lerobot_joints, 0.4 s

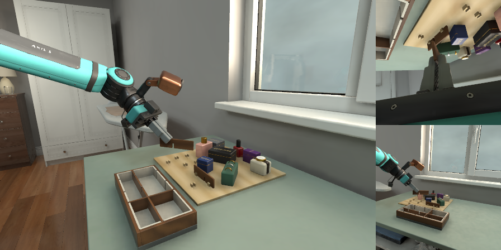R joints -21 4 106 -48 51 79, 770 128 125, 59 -40 -70, 55 83 -1, 3. Camera 685 -452 297, 24 94 -23, 97 -26 -3
{"j1.pos": -20.6, "j2.pos": 3.7, "j3.pos": 106.4, "j4.pos": -48.4, "j5.pos": 51.0, "j6.pos": 79.3, "grip.pos": 3}

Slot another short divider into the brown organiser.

{"j1.pos": -12.5, "j2.pos": -5.0, "j3.pos": 115.5, "j4.pos": -34.2, "j5.pos": 32.8, "j6.pos": 49.0, "grip.pos": 0}
